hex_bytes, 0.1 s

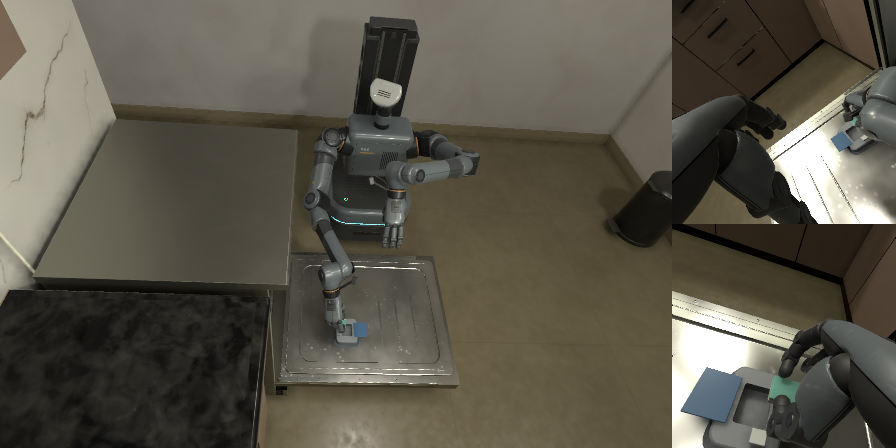R 153 1472 739, 34 94 0, -14 5 -99, 10, tips 17 27 108, 25 63 109, 6 45 63, -14 42 57. L 280 1144 938, 0 100 0, -2 0 100, 96, tips 17 13 122, 29 -106 123, 6 -107 125, -18 -107 121. Camera 1720, 7 76 64, 100 -9 0

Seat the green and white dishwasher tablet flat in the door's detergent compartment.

82E802886800800800FFF800800800800800800800800800800800800800800800800800800000800800800800800800800800800800800800
